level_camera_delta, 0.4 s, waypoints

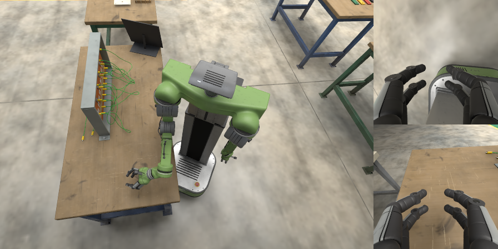R -229 1187 290, -79 61 -8, -10 0 99, 34, tips 18 -25 146, 18 25 147, -18 25 146, -18 -24 146. L 492 1701 644, 21 96 21, -35 27 -90, 40, tips 18 28 147, 18 -28 147, -18 -28 147, -18 28 147. Base. Camera 2112, 7 87 49, 100 -8 0

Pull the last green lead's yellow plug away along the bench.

R396488559501553503501i500500500m500500500r500500500 L500500500500500500501t500500500i500500500m500500500r500500500 B500500500
